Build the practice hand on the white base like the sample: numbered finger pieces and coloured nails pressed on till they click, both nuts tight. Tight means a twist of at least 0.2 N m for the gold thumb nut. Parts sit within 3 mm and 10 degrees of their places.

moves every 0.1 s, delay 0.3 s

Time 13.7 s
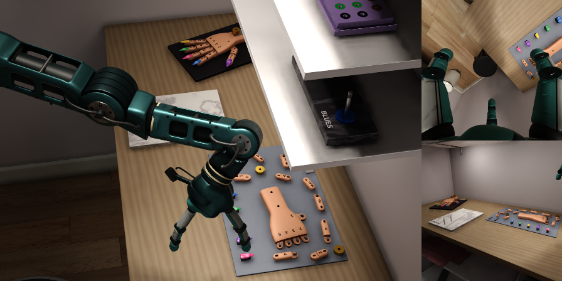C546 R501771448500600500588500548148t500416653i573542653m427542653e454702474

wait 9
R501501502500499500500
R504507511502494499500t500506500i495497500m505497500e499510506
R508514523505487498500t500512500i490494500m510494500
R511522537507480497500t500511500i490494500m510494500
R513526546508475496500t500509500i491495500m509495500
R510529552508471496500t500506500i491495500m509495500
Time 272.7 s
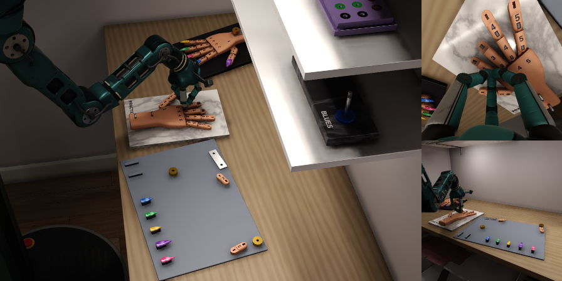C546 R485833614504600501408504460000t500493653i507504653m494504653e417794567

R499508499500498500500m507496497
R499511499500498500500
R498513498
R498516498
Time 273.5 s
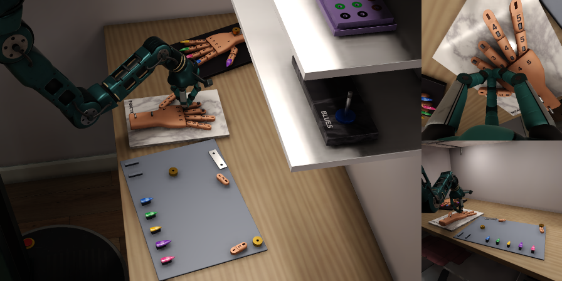C546 R485833614506600503410506458000t500493653i507504653m494504653e416795566

hold
R499511499t500507497i493496496m508495496
R501503500t500508496i492495495m509495495
R501498500t500501498i497499497m503498497
R500495499t500490499i508504499m492504499
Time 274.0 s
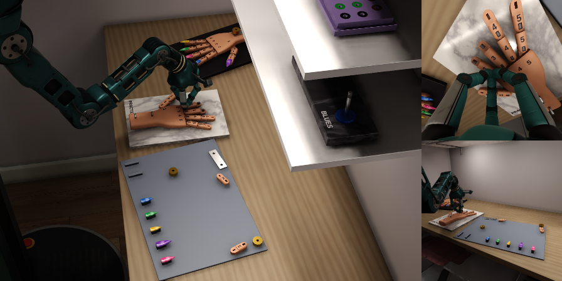C546 R485833614505600503409506458000t500493653i507504653m494503653e416795566

Rt500482499i515508500m485509499
Rt500483500i514508501m485509500
Ri510506501
hold
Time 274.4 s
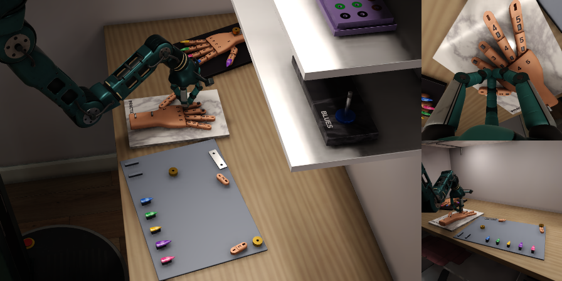C546 R485832614504600501409504458012t500484652i512507651m489507652e417794567

R500500501
hold
R500497500
R500491500e501491500
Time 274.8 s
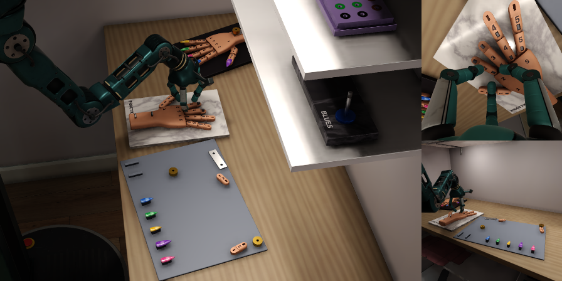C546 R485832614504600501409504458035t500474652i522513652m478513652e417794567

R500484500e501483500
R500482500e500480500
R500487499e500485500
R500494500
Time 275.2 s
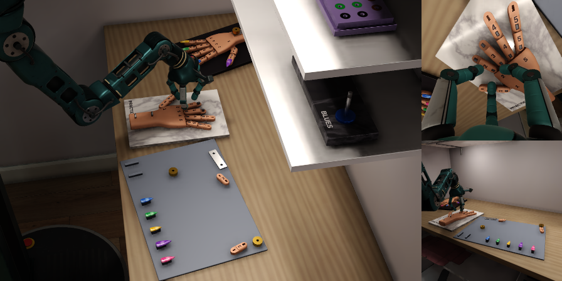C546 R485828614504600501409504458036t500474652i522513652m478513652e417791567

R500499500
hold
hold
hold
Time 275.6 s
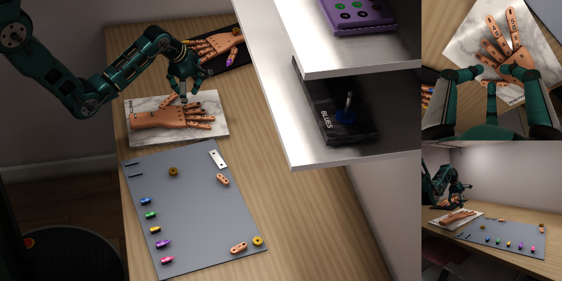C546 R485825614504600501409504458036t500474652i522513652m478513652e417787567

R501500495500508500500
R503500491500517501500
R505500486500525501500
R507500483500531500500
R508500482500534500500
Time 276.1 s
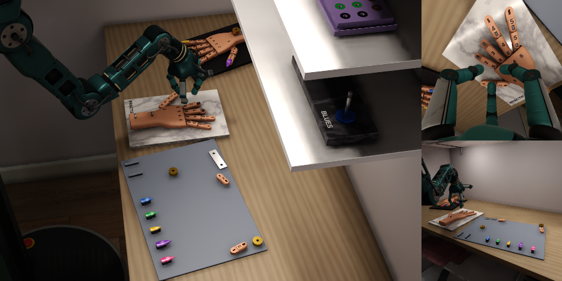C546 R485824612504600501406504465036t500474652i522513652m478513652e417787567

R507500481500535500500
R507500481500536500500
R507500481500536500500
R507499482500535500500
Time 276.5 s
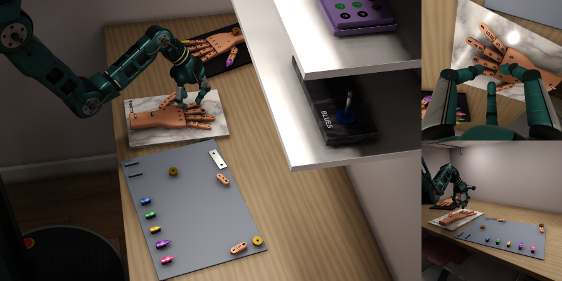C546 R488825606503600500400503505036t500474652i522513652m478513652e418786568

R507500481501535500500
R508500481501535499500
R507500481500535499500
R507500481501535499500
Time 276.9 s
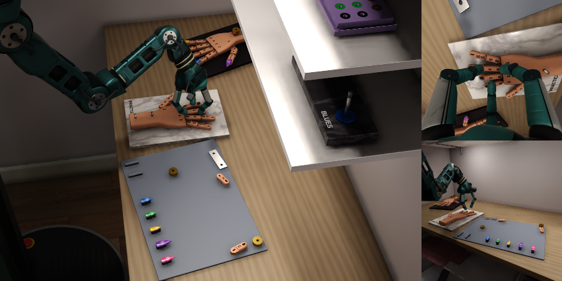C546 R491824597503600500421503561036t500474652i522513652m478513652e424783570

R507500482503534497500
R505500483506532491500
R504500484509529484500
R503500484512527481500
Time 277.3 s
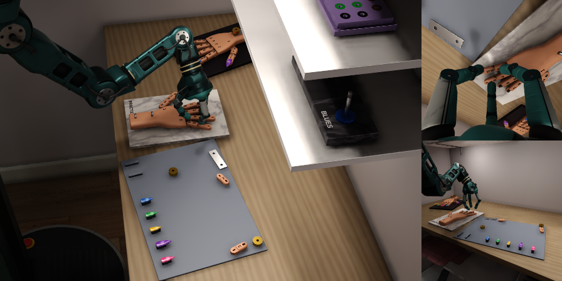C546 R494825589504600499457502590036t500474652i522513652m478513652e429780570

R503500484514527481500
R504501484515527483500
R505501484516528485500
R506501483517528488500
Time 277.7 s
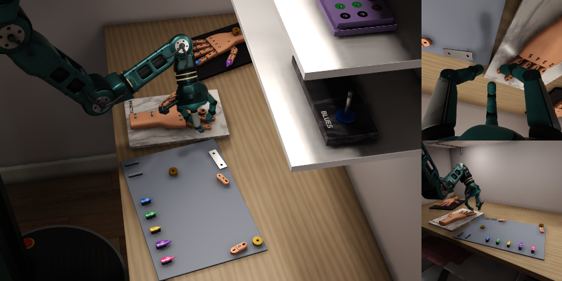C546 R496824582526596506501493600036t500474652i522513652m478513652e425784565

R505501482518528490500
R505501482518529492500
R506500482519529494500
R507500481520529496500
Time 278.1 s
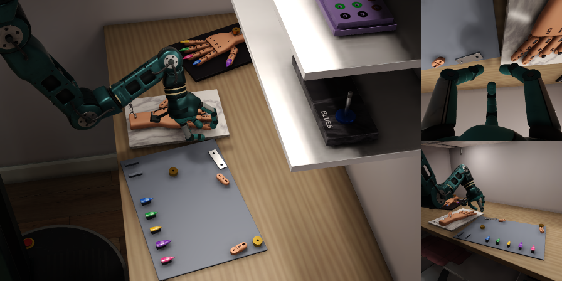C546 R499825574553584512540463584036t500474652i522513652m478513652e417789556

R507500480521529498500
R507500480521529499500
R508500480521529501500
R508500481520529503500
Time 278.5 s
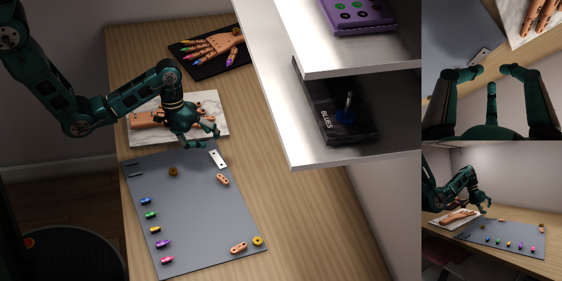C546 R502824567564576509563441551036t500474652i522513652m478513652e416790552

R508500481520528505500
R508500481520529506500
R508499481518529507500
R507500481517529510500
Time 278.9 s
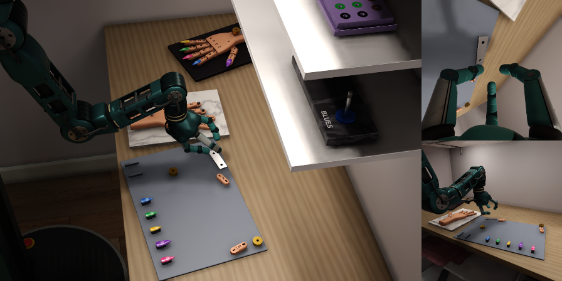C546 R505824557566575503575434493036t500474652i522513652m478513652e419790546

R508502482516529513500
R508509484513527516500
R507517486509523519500
R505518491505514522500
